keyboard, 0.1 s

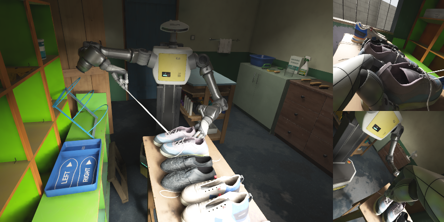R -231 358 1030, 24 96 -14, 83 -13 54, 0, tips 21 61 131, 16 68 138, 7 49 68, -11 47 60. L 162 632 971, -77 63 -10, -11 3 99, 66, tips 11 -5 134, 27 -87 136, 8 -88 135, -11 -91 131. Base. Camera 869, 2 43 90, 100 -5 0

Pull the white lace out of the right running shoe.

L> x15 thumb 0 1 0
